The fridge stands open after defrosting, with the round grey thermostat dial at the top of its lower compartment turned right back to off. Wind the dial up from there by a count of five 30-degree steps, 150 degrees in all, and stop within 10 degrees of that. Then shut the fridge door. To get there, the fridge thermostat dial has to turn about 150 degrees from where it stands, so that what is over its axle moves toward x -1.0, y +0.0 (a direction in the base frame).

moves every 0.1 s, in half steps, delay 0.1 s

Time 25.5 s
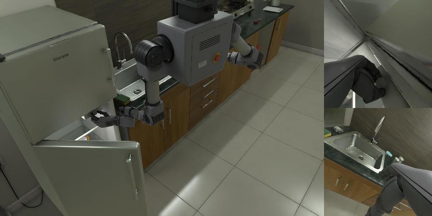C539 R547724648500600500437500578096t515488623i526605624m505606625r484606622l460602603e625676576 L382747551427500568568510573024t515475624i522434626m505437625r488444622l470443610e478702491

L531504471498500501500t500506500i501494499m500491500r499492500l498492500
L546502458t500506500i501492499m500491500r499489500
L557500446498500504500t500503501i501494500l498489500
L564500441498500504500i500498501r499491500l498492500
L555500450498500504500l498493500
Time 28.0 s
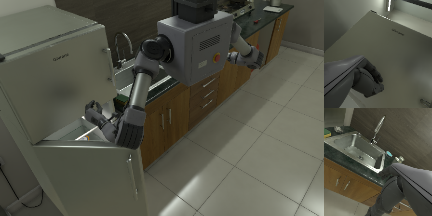C539 R547724648500600500437500578096t515488623i526605624m505606625r484606622l460602603e625675576 L399697509488504599590542509001t515463625i521446626m505448626r489446622l471447609e457656411

L466554377491512511500t500498499i500503499m500501499
L477560382491504511500t501489496i499507497m500503498
L484562382492498510500t502479491i499512495m500506497
L492552384493494507500t502483493i499510496m500505498
L500538388492492506500t501493497i500505498m500502499
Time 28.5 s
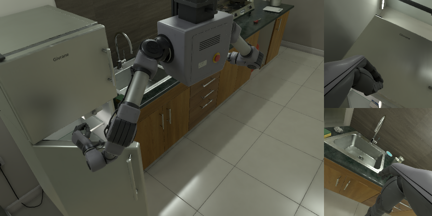C539 R547724648500600500437500578096t515488623i526605624m505606625r484606622l460602603e625676576 L391710478498512599586551495000t515457624i521449625m505450625r489449622l471448609e456655411

L505536395490490502500t501499500i500502499m500501500
L511544410490490500500t500499499m500501500
L518558431489488498500m500501500
L522568451488488496500m500500499
L522572472489488495500
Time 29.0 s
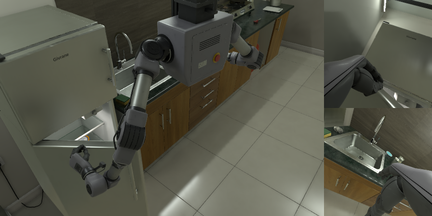C539 R547724648500600500437500578096t515488623i526605624m505606625r484606622l460602603e625676576 L393722453490521597585552498000t515459624i521449625m505451625r489449622l471448609e463663413

L521572488489490495500
L520562511492492496500m500501500
L519554528494494499500
L517538542498498501500
L514524551499502503500
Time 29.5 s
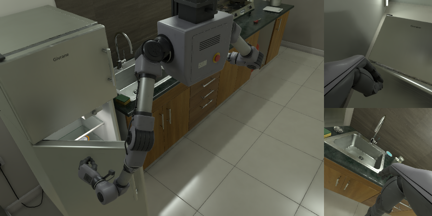C539 R547724648500600500437500578096t515488623i526605624m505606625r484606622l460602603e625676576 L398739452483528594587549501000t514459623i521449625m505450625r489449622l471448609e469675422

L509510559502504503500t501497500
L507504570505506504500
L504502590507506503500i500503499
L501502599507506503500t501496499
L493500602506506505500
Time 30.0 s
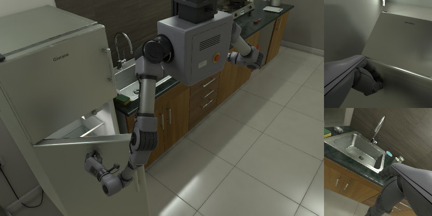C539 R547724648500600500437500578096t515488623i526605624m505606625r484606622l460602603e625676576 L401742468485525596586551500000t515459624i521448625m505450625r489449622l471448609e472680427

L487500604
L479500600503504505500t500497499
L474500593
L470500584503502501500
L471500574501502502500
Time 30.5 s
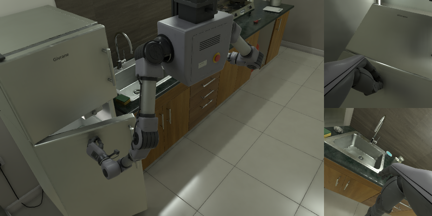C539 R547724648500600500437500578096t515488623i526605624m505606625r484606622l460602603e625676576 L397742494488521597584555499000t515459624i521449625m505450625r489449622l471448609e472687436

L472500565
L473500555
L472500551
L472500544
L475500537
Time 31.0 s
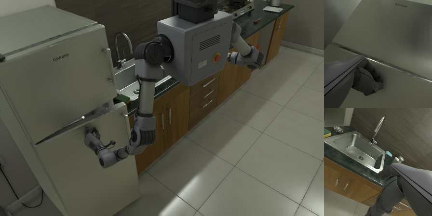C539 R547724648500600500437500578096t515488623i526605624m505606625r484606622l460602603e625676576 L390742510489520597583555499000t515459624i521449625m505450625r489449622l471448609e468693446

L477500533
L479500529
L481500525
L485500517
L488500511
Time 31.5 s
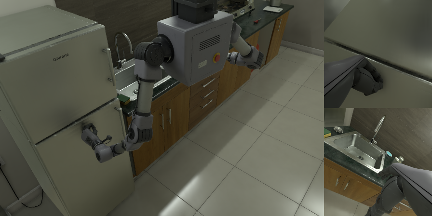C539 R547724648500600500437500578096t515488623i526605624m505606625r484606622l460602603e625676576 L384742519489520597583555498000t515459624i521449625m505451625r489449622l471448609e464695453

L493500505
hold
hold
L510504490
L525508476t500507501i501492502m500490503r499490503l498492502
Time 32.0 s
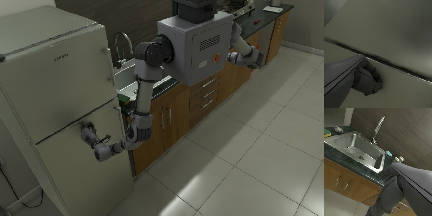C539 R547724648500600500437500578096t515488623i526605624m505606625r484606622l460602603e625676576 L383742520488520597583555499000t515459624i521449625m505451625r489450621l471448609e463695454

L549512454t500530503i502474504m500469505r497467505l494473502
L566512440500502500500t500547501i504454501m500452502r496455502l491456496
L576510430t501541498i504462498m500456497r496459497l492463493
L571504434t501526496i503473495
L554502448m500489497r499489497l498492496
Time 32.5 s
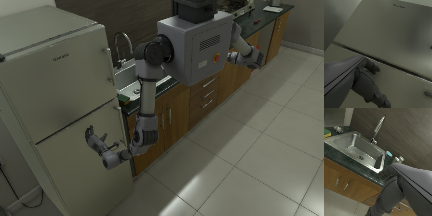C539 R547724648500600500437500578096t515488623i526605624m505606625r484606622l460602603e625676576 L397745506489520597583555498088t515505625i525405627m505400627r485401624l461403606e471693445

L536500468
L517498486
hold
hold
hold
hold
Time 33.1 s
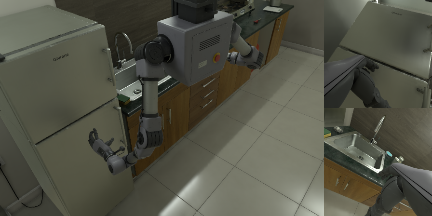C539 R547724648500600500437500578096t515488623i526605624m505606625r484606622l460602603e625676576 L404745500489520597583555498096t515512623i526396625m505394625r484394622l460398603e476690439

hold
hold
hold
hold
L500500500502500499500
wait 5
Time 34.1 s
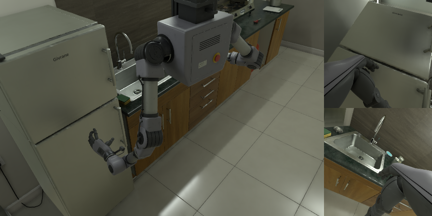C539 R547724648500600500437500578096t515488623i526605624m505606625r484606622l460602603e625676576 L404745500489519597584555498096t515512623i526396625m505394625r484394622l460398603e476690440

hold
hold
hold
hold
hold
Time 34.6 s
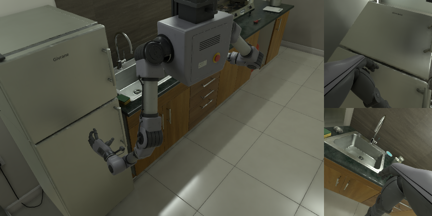C539 R547724648500600500437500578096t515488623i526605624m505606625r484606622l460602603e625676576 L404745500489519597583555498096t515512623i526396625m505394625r484394622l460398603e476690440

done
